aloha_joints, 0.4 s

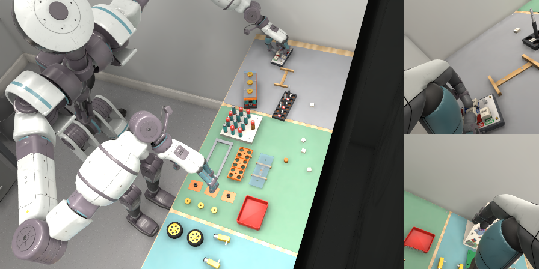R joints 101 48 -66 126 -120 97 -110, 628 -121 409, 0 0 -100, 100 0 0, 119, tips 21 -14 152, 30 130 154, 6 130 155. L joints 91 101 -111 89 115 -10 -24, 460 805 44, 10 1 -99, -98 -16 -10, 2, tips 24 -42 134, 27 -73 136, 9 -56 78. Torso joints 512. Base. Camera 1128 -562 1558, -40 42 -82, 83 54 -14
[1.591, 1.756, -1.942, 1.556, 2.015, -0.168, -0.413, 0.02, 0.024, -0.042, 0.134, 0.027, -0.073, 0.136, 0.009, -0.056, 0.078, 1.763, 0.834, -1.148, 2.196, -2.088, 1.699, -1.926, 1.00, 0.021, -0.014, 0.152, 0.030, 0.130, 0.154, 0.006, 0.130, 0.155, 0.512, 0.000, 0.000, 0.000]

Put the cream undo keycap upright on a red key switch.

[1.568, 1.753, -1.928, 1.557, 1.994, -0.157, -0.381, 0.00, 0.025, -0.049, 0.130, 0.028, -0.066, 0.133, 0.009, -0.056, 0.078, 1.762, 0.833, -1.149, 2.195, -2.088, 1.699, -1.926, 1.00, 0.021, -0.014, 0.152, 0.030, 0.130, 0.154, 0.006, 0.130, 0.155, 0.512, 0.000, 0.000, 0.000]
